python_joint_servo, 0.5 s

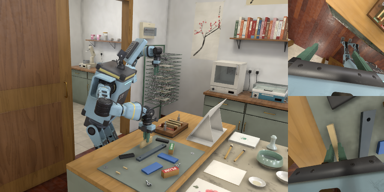R joints 95 71 -91 116 80 -79 -22, 404 -360 46, 0 0 -100, 93 -38 0, 13. L joints 28 124 20 117 134 -97 33, 305 373 402, 0 0 -100, 0 -100 0, 110. Torso joints 463. Base. Camera 717 -1746 742, -23 94 -26, 97 25 4
right.servo_j([1.653, 1.241, -1.581, 2.028, 1.388, -1.381, -0.378])
right.gripper.move(0.013)
left.servo_j([0.495, 2.169, 0.348, 2.041, 2.339, -1.698, 0.582])
left.gripper.move(0.110)
torso.move(0.463)
base.move(0.000, 0.000, 0.000)

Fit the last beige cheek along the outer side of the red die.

right.servo_j([1.700, 1.257, -1.536, 2.055, 1.441, -1.455, -0.379])
right.gripper.move(0.008)
